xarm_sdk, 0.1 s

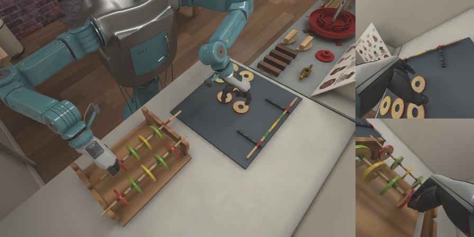R 571 -412 104, 0 0 -100, 99 12 0, 0, tips 15 37 125, 16 55 126, 6 44 67. L 624 78 75, 3 -6 -100, -76 -65 2, 48, tips 15 -4 125, 15 -90 125, 6 -43 74. Base. Camera 921 -379 742, -47 30 -83, 62 78 -7
right.set_servo_cartesian([571.4, -412.4, 103.7, 179.9, 0.0, 97.2])
right.set_gripper_position(0)
right.move_thumb(15.1, 37.1, 124.8)
right.move_index(16.3, 54.6, 126.0)
right.move_middle(6.3, 43.6, 66.9)
left.set_servo_cartesian([624.4, 78.1, 74.7, 179.1, -3.5, -49.4])
left.set_gripper_position(422)
left.move_thumb(15.3, -3.9, 124.5)
left.move_index(14.6, -89.7, 125.5)
left.move_middle(6.5, -43.4, 74.1)
base.move(0.0, 0.0, 0.0)

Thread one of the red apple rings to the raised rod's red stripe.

right.set_servo_cartesian([573.8, -431.2, 103.7, 179.8, 0.0, 97.2])
right.move_thumb(15.6, 43.5, 123.0)
right.move_index(17.3, 48.3, 124.1)
right.move_middle(6.3, 43.6, 66.7)
left.set_servo_cartesian([631.6, 107.4, 53.3, 179.9, -0.5, -47.4])
left.set_gripper_position(427)
left.move_thumb(15.3, -3.6, 124.5)
left.move_index(14.6, -89.9, 125.5)
left.move_middle(6.5, -43.5, 73.7)
base.move(0.0, 0.1, 0.0)
